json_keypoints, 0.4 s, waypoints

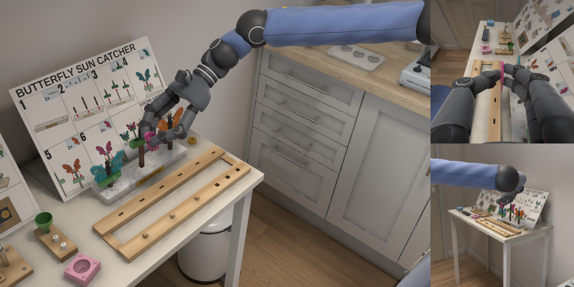R 778 150 182, -18 82 -55, 97 23 3, 0, tips 0 -12 176, 15 9 178, -15 10 178. Base. Camera 10 489 844, 65 -43 -63, -52 -85 6
{"arm": {"points": [799.4, 52.4, 248.1, 768.5, 147.9, 181.7, 787.9, 152.6, 182.3], "thumb": [0.0, -12.4, 176.2], "index": [15.2, 9.0, 178.0], "middle": [-15.2, 10.3, 177.8]}, "base": [0.0, 0.0, 0.000]}

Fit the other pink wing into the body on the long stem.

{"arm": {"points": [852.6, 75.2, 272.3, 820.4, 172.7, 209.4, 839.8, 177.5, 210.0], "thumb": [0.0, -0.9, 171.6], "index": [15.2, 0.1, 174.2], "middle": [-15.2, 3.2, 175.1]}}
